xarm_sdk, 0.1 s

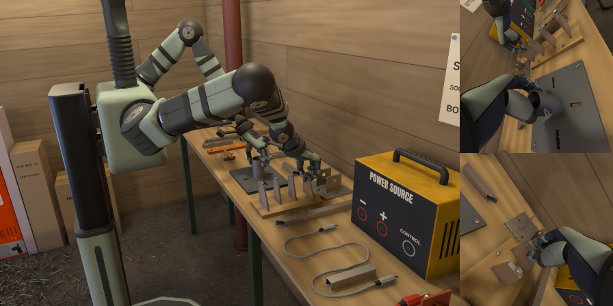R 525 -201 73, 1 0 -100, 99 11 1, 1, tips 15 36 104, 18 51 105, 4 48 103, -8 34 56. L 446 -7 64, 4 3 -100, -57 82 0, 35, tips 14 -15 105, 20 -60 105, 5 -63 105, -8 -37 47. Base. Camera -7 -1084 572, 29 88 -37, 94 -33 -6
right.set_servo_cartesian([524.5, -201.4, 73.0, 179.6, -0.1, 96.3])
right.set_gripper_position(8)
right.move_thumb(14.6, 36.3, 103.7)
right.move_index(18.0, 50.9, 104.6)
right.move_middle(4.0, 48.3, 103.0)
right.move_ring(-8.3, 33.5, 55.7)
left.set_servo_cartesian([446.5, -7.0, 63.6, -179.9, 2.7, -145.1])
left.set_gripper_position(366)
left.move_thumb(13.7, -14.5, 104.6)
left.move_index(20.2, -60.4, 105.1)
left.move_middle(5.3, -63.1, 105.3)
left.move_ring(-8.4, -36.6, 47.1)
base.move(0.0, 0.0, 0.0)

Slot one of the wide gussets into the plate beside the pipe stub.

right.set_servo_cartesian([524.4, -201.2, 73.1, 179.6, -0.1, 96.3])
right.set_gripper_position(0)
right.move_thumb(14.1, 52.0, 96.1)
right.move_index(17.5, 46.1, 103.1)
right.move_middle(3.8, 42.4, 100.0)
right.move_ring(-8.3, 33.4, 55.7)
left.set_servo_cartesian([446.6, -7.2, 63.8, -179.9, 2.7, -145.2])
left.set_gripper_position(209)
left.move_thumb(13.2, -23.0, 103.7)
left.move_index(19.7, -56.9, 104.6)
left.move_middle(5.4, -59.1, 104.3)
left.move_ring(-8.4, -36.7, 47.1)
base.move(-0.1, -0.2, 0.0)
